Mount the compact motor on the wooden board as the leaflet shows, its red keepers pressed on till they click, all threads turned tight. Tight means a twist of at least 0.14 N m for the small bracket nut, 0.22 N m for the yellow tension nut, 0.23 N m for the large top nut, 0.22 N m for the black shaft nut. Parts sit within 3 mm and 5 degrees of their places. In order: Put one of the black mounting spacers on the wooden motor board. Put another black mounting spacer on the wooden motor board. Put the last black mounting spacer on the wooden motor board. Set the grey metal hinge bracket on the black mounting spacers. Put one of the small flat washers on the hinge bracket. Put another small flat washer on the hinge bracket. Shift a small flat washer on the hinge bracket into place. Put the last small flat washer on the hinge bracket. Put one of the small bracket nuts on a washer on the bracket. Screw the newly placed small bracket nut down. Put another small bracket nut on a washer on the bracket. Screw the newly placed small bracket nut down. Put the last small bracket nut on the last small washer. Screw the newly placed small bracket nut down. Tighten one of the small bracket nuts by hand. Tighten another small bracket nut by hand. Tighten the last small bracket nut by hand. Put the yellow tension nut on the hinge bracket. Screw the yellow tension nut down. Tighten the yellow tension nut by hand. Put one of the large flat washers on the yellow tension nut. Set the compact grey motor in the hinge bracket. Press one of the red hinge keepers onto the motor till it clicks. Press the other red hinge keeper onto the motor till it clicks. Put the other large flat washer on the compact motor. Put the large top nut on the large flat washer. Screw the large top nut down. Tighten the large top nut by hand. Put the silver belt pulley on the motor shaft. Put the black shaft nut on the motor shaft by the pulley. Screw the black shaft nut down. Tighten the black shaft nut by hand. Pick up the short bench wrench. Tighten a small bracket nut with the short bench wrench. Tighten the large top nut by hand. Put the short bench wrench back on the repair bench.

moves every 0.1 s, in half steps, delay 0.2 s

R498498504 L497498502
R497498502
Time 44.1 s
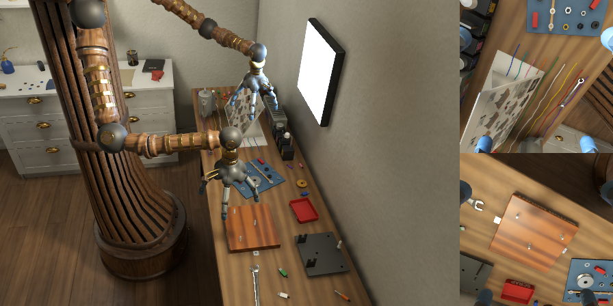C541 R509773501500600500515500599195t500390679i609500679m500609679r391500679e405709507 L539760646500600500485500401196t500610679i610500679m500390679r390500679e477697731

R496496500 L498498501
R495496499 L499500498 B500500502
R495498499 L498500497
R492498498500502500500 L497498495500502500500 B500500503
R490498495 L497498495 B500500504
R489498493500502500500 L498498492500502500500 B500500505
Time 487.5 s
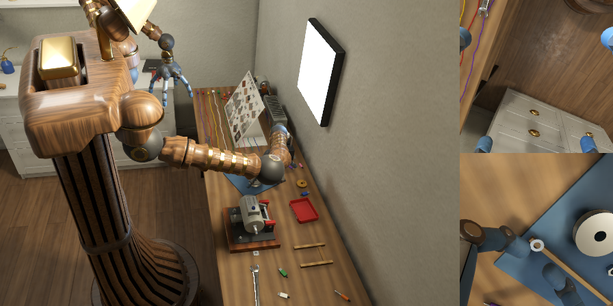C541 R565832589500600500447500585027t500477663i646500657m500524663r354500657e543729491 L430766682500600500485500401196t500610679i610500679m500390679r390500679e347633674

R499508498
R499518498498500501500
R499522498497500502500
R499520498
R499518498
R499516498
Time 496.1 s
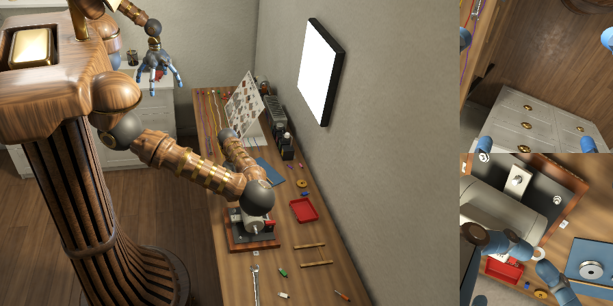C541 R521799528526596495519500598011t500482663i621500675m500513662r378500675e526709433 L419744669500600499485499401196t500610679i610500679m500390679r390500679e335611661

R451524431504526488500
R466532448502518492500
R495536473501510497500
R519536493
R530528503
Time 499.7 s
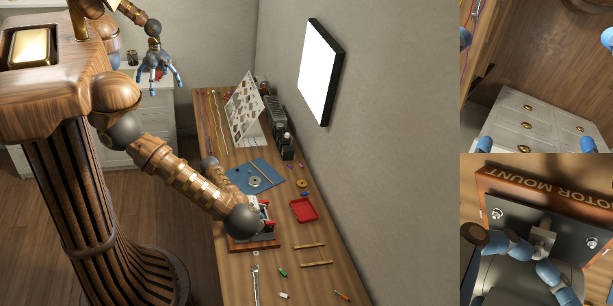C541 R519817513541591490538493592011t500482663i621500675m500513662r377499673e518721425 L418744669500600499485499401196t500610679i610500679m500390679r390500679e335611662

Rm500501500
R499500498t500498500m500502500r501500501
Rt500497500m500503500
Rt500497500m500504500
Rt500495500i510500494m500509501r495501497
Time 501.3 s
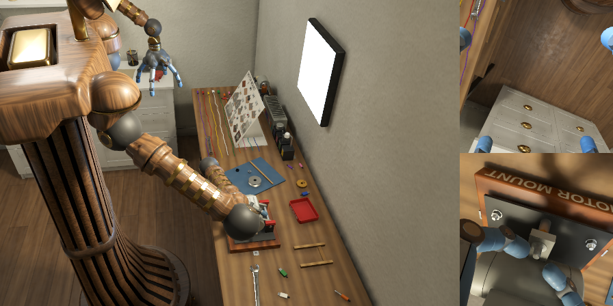C541 R518817513541591491537493593028t500476663i643500660m501524662r355500658e518721425 L418744669500600499485500401196t500610679i610500679m500390679r390500679e335611662

R502432499501498506500t500514490i494500504m500478484r508500506e514462492
R504430519500498507500t500493505i504500497m500507507r495500497
R511446552500496512500i508500493m500515512r494500495
R517474581500496512500i509500493r494500495
R520498595502496511500m500506503r497500498e525512583
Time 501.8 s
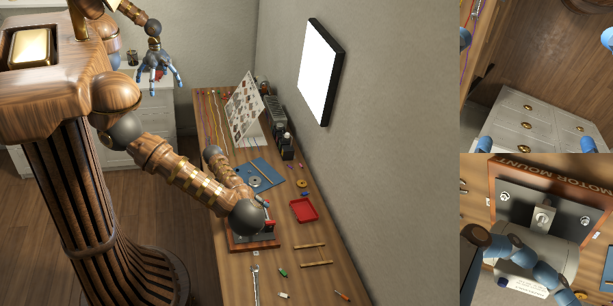C541 R520802519534594492536495593016t500481661i638500665m500516660r357500660e522714427 L418744669500600500485500401196t500610679i610500679m500390679r390500679e335611662

R520514598501496509500i505500496e521516585
R520516598502496508500i505500495e515518587
R519516596503496510500e511516584
R520516595503496510500i504500496e508512586
R520516595504496507500i503500497e504512587
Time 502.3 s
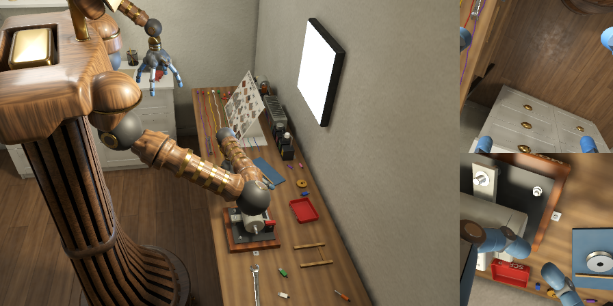C541 R525804546525597493533498594025t500478663i642500661m500522663r354500657e527718450 L419744670500600500485500401196t500610679i610500679m500390679r390500679e335611661

R521516597504496507500i503500497e501510586
R521516597504496507500e499508587
R521516597505496509500i503500497e496506589
R521516597503496510500i503500497e489504591
R521516597504496507500i506500494e487500594
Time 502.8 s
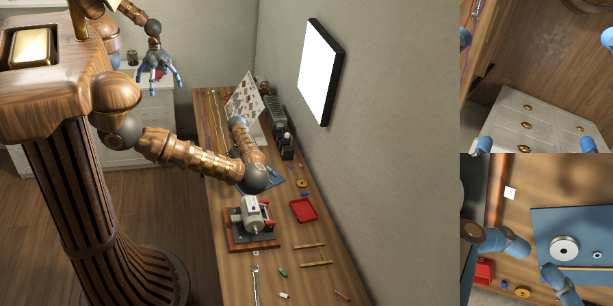C541 R531809574516599495530500595025t500478663i640500663m500522663r354500657e527720475 L419744669500600500485500401196t500610679i610500679m500390679r390500679e335611661

R520518595504496507500e483498595
R521516597504496507500e477498598
R522526590505496509500e470502593
R518548576505496509500e461512589
R513566548504496507500e458520570
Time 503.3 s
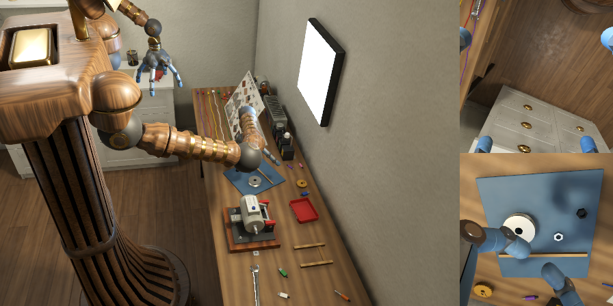C541 R536815601507600497526501596025t500478663i640500663m500522663r354500657e521720502 L418744669500600500485500401196t500610679i610500679m500390679r390500679e335611661

R507576519506496506500e465528542
R503568501505496504500
R501548495
R501528495503500501500
hold
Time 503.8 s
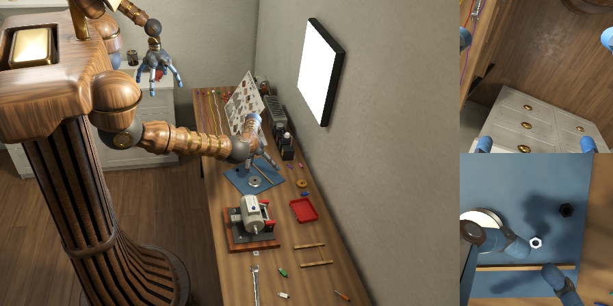C541 R537833608500600499523501597025t500478663i640500663m500522663r354500657e513726513 L419744669500600500485500401196t500610679i610500679m500390679r390500679e335610661

R501500497
hold
hold
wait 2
R498496497
hold
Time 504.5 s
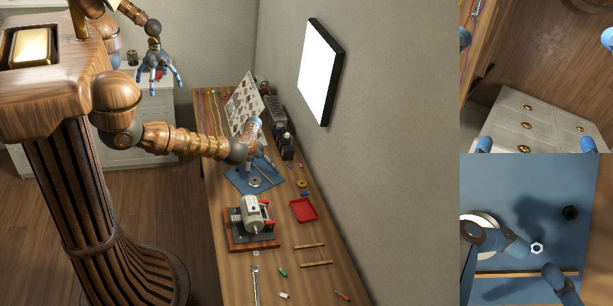C541 R538834608500600500524500597025t500478663i640500663m500522663r354500657e512727513 L418744669500600499485499401196t500610679i610500679m500390679r390500679e335611661

hold
R498498497
hold
R498500497
R499510498501500497500
R499520498500498496500
R499524498500498496500
R501522497500500496500
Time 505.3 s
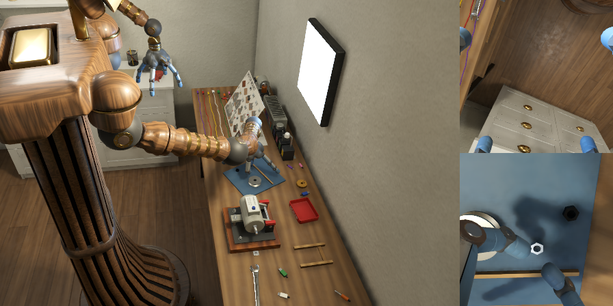C541 R538836608501600500523500597025t500478663i640500663m500522663r354500657e511728514 L418744669500600499485500401196t500610679i610500679m500390679r390500679e335611661

R500520496
R498516497
R499508498
hold
hold
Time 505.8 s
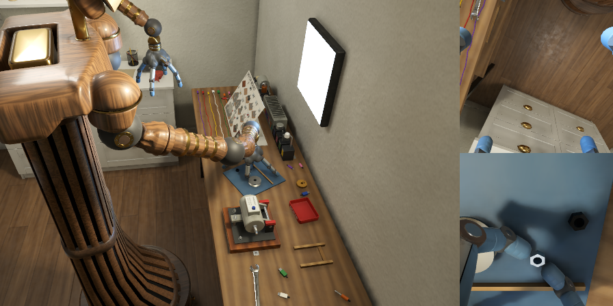C541 R538841608503600499523500597024t500478662i640500663m500522662r354500657e509729516 L418744669500600499485499401196t500610679i610500679m500390679r390500679e335610661

Rt500502501m500498501
Rt500504501m500496501
R498502497t500504501m500496501
Rt500504501m500496501
Rt500504501m500496501
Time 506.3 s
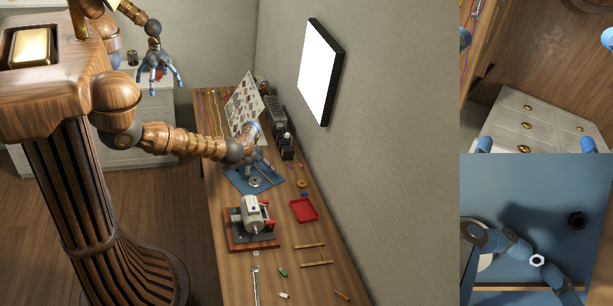C541 R538841608503600500523500597018t500481662i640500663m500519662r354500657e509729516 L418744669500600499485499401196t500610679i610500679m500390679r390500679e335611661

Rt500500499m500499499
Rt500501498i502500498m500496497r504500503
Ri498500501r508500507
Rt500502499i496500503m500496498r508500506
Ri497500502r508500506
